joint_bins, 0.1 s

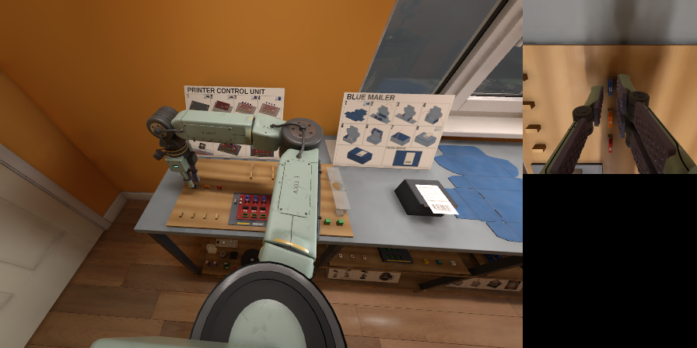R joints 16 96 -89 102 -84 90 -4, 639 295 59, 0 0 -100, 100 0 0, 15. Torso joints 591. Base. Head 4 48. Camera 235 5 568, 67 5 -74, 7 -100 0

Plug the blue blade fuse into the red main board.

128 127 127 128 127 127 128 32 128 128 128 128 128 128
